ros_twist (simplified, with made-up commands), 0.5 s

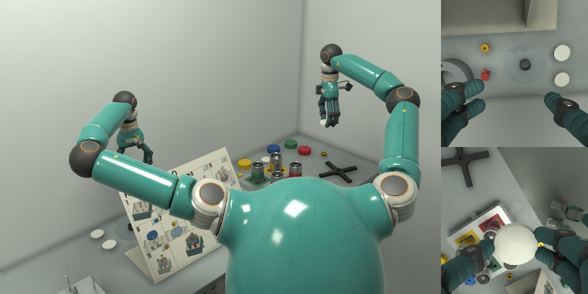R 547 -183 330, -2 -1 -100, -98 -19 3, 40, tips 0 -29 145, 12 28 146, -12 28 146. L 396 487 251, 0 0 -100, -55 83 0, 62, tips 0 40 146, 12 -39 147, -12 -38 147. Base. Camera -874 191 979, 89 0 -46, -1 -100 -4

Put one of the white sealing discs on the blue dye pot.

right_twist: {linear: {x: 0.000, y: 0.000, z: 0.000}, angular: {x: 0.00, y: 0.00, z: 0.00}}
right_gripper: {position: 0.024}
right_thumb: {thumb_x: 0.000, thumb_y: 0.000, thumb_z: 0.000}
right_index: {index_x: 0.000, index_y: 0.000, index_z: 0.000}
right_middle: {middle_x: 0.000, middle_y: 0.000, middle_z: 0.000}
left_twist: {linear: {x: -0.040, y: 0.154, z: -0.180}, angular: {x: 0.01, y: 0.00, z: 0.47}}
left_gripper: {position: 0.062}
left_thumb: {thumb_x: 0.000, thumb_y: 0.000, thumb_z: 0.000}
left_index: {index_x: 0.000, index_y: 0.000, index_z: 0.000}
left_middle: {middle_x: 0.000, middle_y: 0.000, middle_z: 0.000}
cmd_vel: {linear: {x: 0.000, y: 0.000}, angular: {z: 0.000}}
